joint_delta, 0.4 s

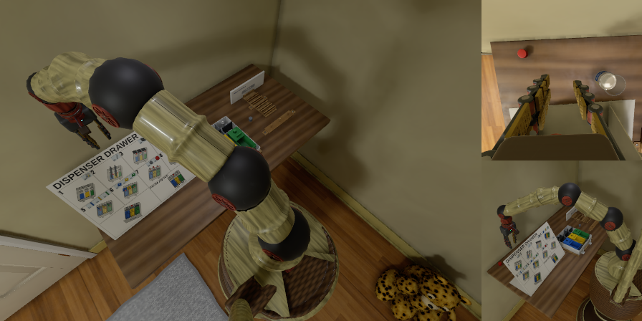R joints -19 33 20 65 -3 55 20, 740 239 173, 12 0 -99, 1 -100 0, 40. Torso joints 206. Base. Camera 28 151 860, 36 -32 -87, -66 -75 1

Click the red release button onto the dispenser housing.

R448633481388474469564500 B500500500
